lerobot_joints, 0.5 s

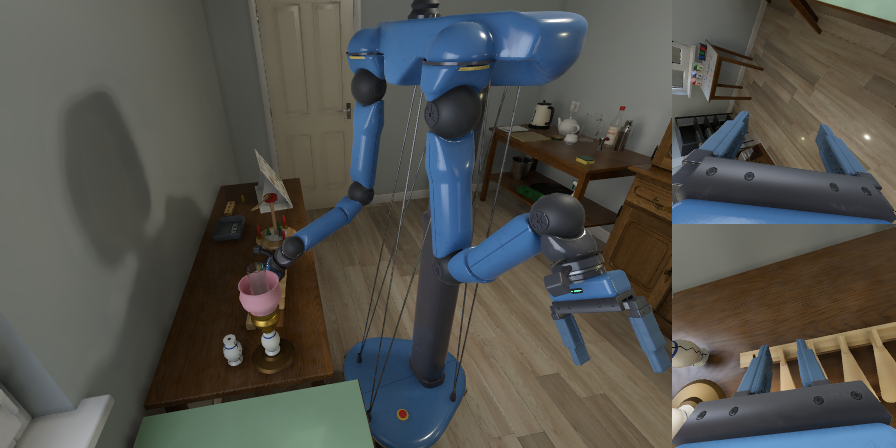R joints -17 0 77 -34 -45 -129, 548 -160 876, 65 -20 -73, -29 -96 1, 36. L joints 92 6 140 0 -103 99, 68 649 1229, -2 68 -74, 17 -72 -67, 94. Torso joints 844. Base. Camera 551 825 1668, -27 -82 -50, -94 33 -5
{"right_j1.pos": -17.4, "right_j2.pos": -0.1, "right_j3.pos": 77.3, "right_j4.pos": -33.6, "right_j5.pos": -44.9, "right_j6.pos": -128.5, "right_grip.pos": 38, "left_j1.pos": 91.7, "left_j2.pos": 5.8, "left_j3.pos": 140.2, "left_j4.pos": 0.2, "left_j5.pos": -103.3, "left_j6.pos": 98.8, "left_grip.pos": 100, "t1.pos": 843.6, "forward.pos": 0.0, "left.pos": 0.0, "turn_left.pos": 0.0}

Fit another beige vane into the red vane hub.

{"right_j1.pos": -17.9, "right_j2.pos": 0.8, "right_j3.pos": 74.9, "right_j4.pos": -33.1, "right_j5.pos": -42.5, "right_j6.pos": -129.1, "right_grip.pos": 38, "left_j1.pos": 91.7, "left_j2.pos": 5.8, "left_j3.pos": 140.2, "left_j4.pos": 0.2, "left_j5.pos": -103.3, "left_j6.pos": 98.8, "left_grip.pos": 100, "t1.pos": 843.6, "forward.pos": 0.0, "left.pos": -0.1, "turn_left.pos": 0.0}
